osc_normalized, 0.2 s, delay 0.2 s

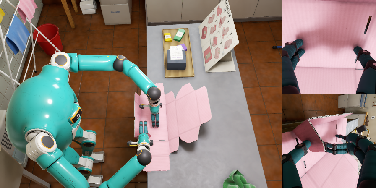R 512 -73 92, -4 82 -57, -3 57 82, 80, tips 0 -50 146, 12 48 146, -12 48 147. L 570 58 18, 0 -1 -100, -2 100 -1, 110, tips 0 64 146, 12 -63 147, -12 -63 147. Base. Camera 599 -673 1386, -7 54 -84, 100 2 -7

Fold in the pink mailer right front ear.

[-0.019, 0.030, -0.019, 0.000, 0.000, 0.000, -0.27, 0.000, 0.000, 0.000, 0.000, 0.000, 0.000, 0.000, 0.000, 0.000, 0.000, 0.000, 0.000, 0.000, 0.000, 0.000, -0.73, 0.000, -0.006, 0.001, 0.000, -0.007, 0.001, 0.000, 0.000, 0.000, 0.000, 0.000, 0.000]
